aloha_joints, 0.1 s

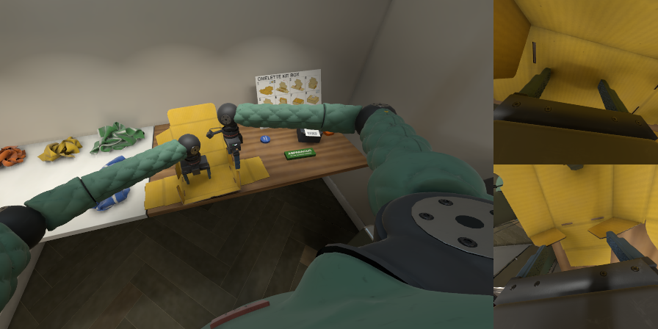R joints 64 54 -78 108 80 -90 -28, 694 -279 109, -15 2 -99, 98 -16 -15, 110. L joints 66 16 -88 88 66 -85 64, 739 -113 15, 0 0 -100, -17 -99 0, 90. Torso joints 857. Camera 132 -41 717, 60 -33 -73, -48 -88 0
[1.143, 0.275, -1.533, 1.540, 1.153, -1.475, 1.109, 0.82, 1.124, 0.938, -1.357, 1.882, 1.401, -1.577, -0.489, 1.00, 0.857]

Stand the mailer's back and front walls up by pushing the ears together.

[1.136, 0.273, -1.538, 1.532, 1.149, -1.467, 1.107, 0.82, 1.107, 0.931, -1.359, 1.862, 1.477, -1.613, -0.500, 1.00, 0.856]
